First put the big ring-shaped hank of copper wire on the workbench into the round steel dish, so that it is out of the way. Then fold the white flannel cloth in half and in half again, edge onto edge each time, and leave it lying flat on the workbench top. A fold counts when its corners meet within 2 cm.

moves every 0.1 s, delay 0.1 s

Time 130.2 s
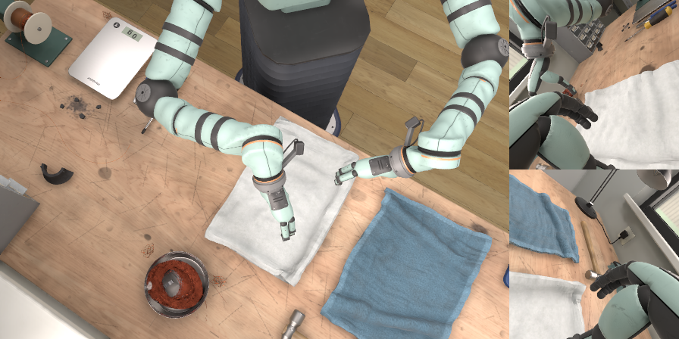C574 R513724288503600492527492404062t513502605i518577606m503577606e445705350 L554724309486599500596514523063t512499605i518424605m503423605e623697372

R491510524503515500500 L490510492501484498500
R491510524503515500500 L490509492501484498500
R491510523502516501500 L490510492501483497500
R491510523502516501500 L490510492501483497500
R491509524502516500500 L490510491501484498500
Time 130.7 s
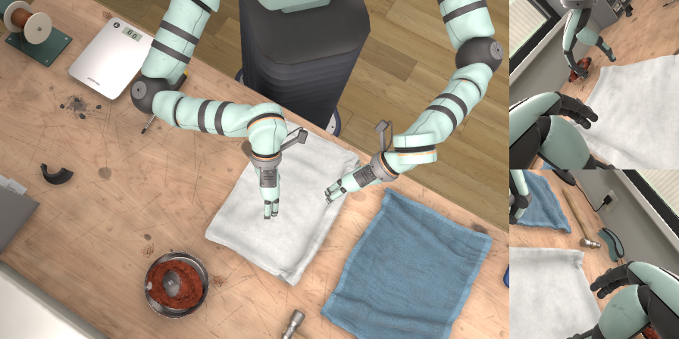C574 R508730300501600495497495400062t513502605i518577606m503577606e441708354 L549730304491600499584508553063t512499605i518424605m503423605e620698370

R491510524502516500500 L489509491501484498500
R491510523502516500500 L490509492501483497500
R491509523502516500500 L490510492501483497500
R492508522502514501500 L491509492501485498500
R494507519502512501500 L492507494500487498500
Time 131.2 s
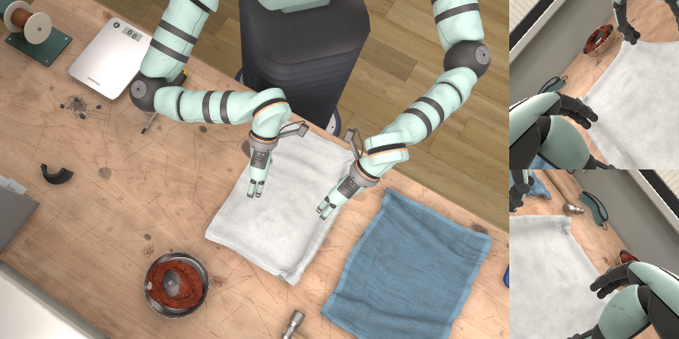C574 R502736313501600498467498406062t513502605i518577606m503577606e439710357 L543737298496600500564503577063t512499605i518424605m503423605e612697368

R496505514501509500500e497490496 L494505496500490498500
R497502509501506500500e497488495 L497503498500494499500
R498500505501504500500e499492497 L499500499500497499500
hold
R501498502 L501498502
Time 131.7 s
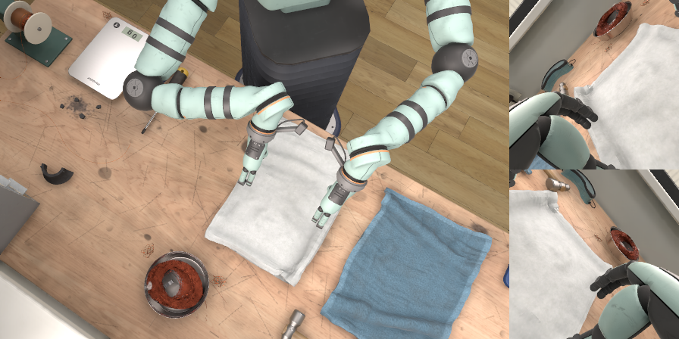C574 R499740319500600500453500412062t513502605i518577606m503577606e438705355 L540740295498600501550500586063t512499605i518424605m503423605e606697366

hold
hold
hold
R502505501e501503500 L501505501
R502513501e501508503 L501512501
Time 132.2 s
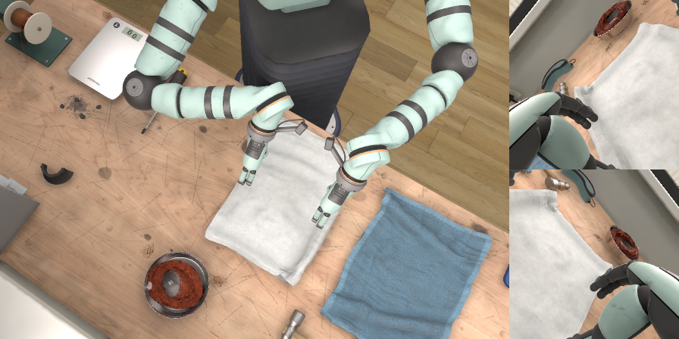C574 R499740319500600500452500412062t513502605i518577606m503577606e438705355 L540741295499600501550500586063t512499605i518424605m503423605e606697366

R501518501 L501516500
R501518500 L501517500499501501500
R501515501499499500500 L501515501
R501511501 L501511502
R501509501 L501509502
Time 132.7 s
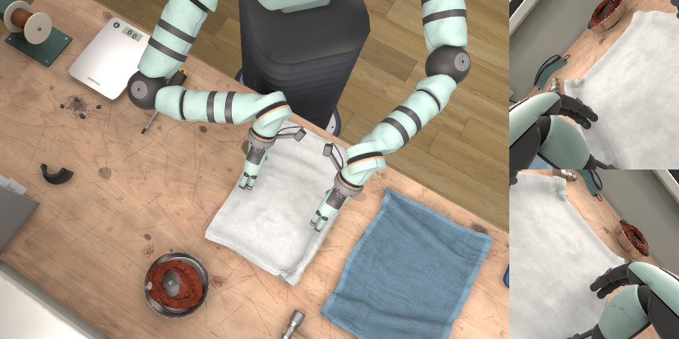C574 R499750319500600500453500412062t513502605i518577606m503577606e438711358 L540750295498600500551501586063t512499605i518424605m503423605e605701368

R501508502 L501507501
L501504501
hold
R501498501
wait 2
R500499501 L500499501
R500501501 L500501501
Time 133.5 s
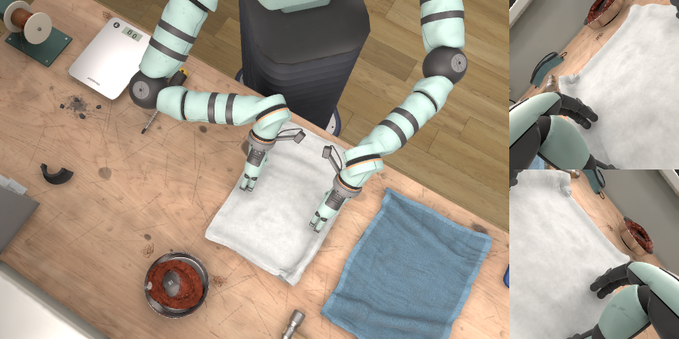C574 R500753319500600500453500412062t513502605i518577606m503577606e438713360 L540753295498600500551501586063t512499605i518424605m503423605e604703368

R501501501 L501502502
R501501501 L501502502
R501501501 L501501501
R501501502t500503500i500498500m500497500 L500501501t500498500i500504500m500503500
Rt500505500i500496500m500495500 L500502502t500496500i500506500m500505500
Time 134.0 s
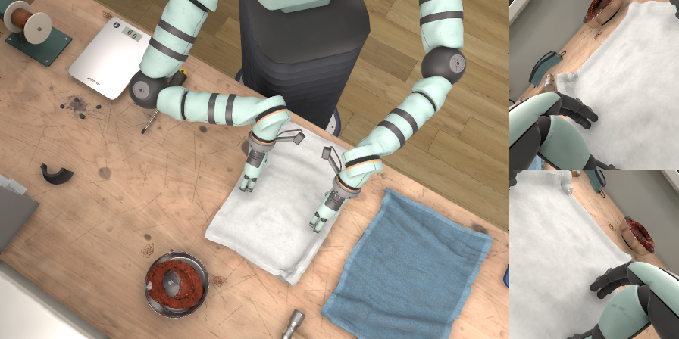C574 R500754319500600500453500412062t513502605i518577606m503577605e438713360 L540755295498600500551501586063t512499605i518424605m503423605e604704369

Rt500505500 Lt500495500i500506500
Rt500505500i500496500m500495500 L501501501i500506500m500505500
R501501501t500505500i500496500m500495500 Lt501495500i500506500m500505500
Rt500505500i500496500m500495500 Lt501495500i500506500m500505500
Rt500505500i500496500m500495500 Lt500494500i500505500m500505500
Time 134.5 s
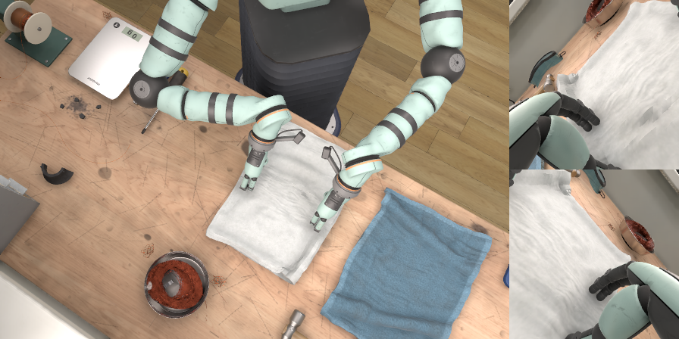C574 R500754319500600499453499412053t513506604i518572606m503572605e438714360 L540755295498600500551501586054t512496604i518431605m503429605e603704369

Rt500505500i500495500m500495500 L500502501i500505500m500505500
R500501501t500505500m500495500 Lt500494500i500505500
Rt500505500i500495500m500495500 Lm500504500
Rt500505500i500495500m500495500 L501501501t501494500i500505500m500504500
Ri500495500m500495500 Lt501494500m500504500
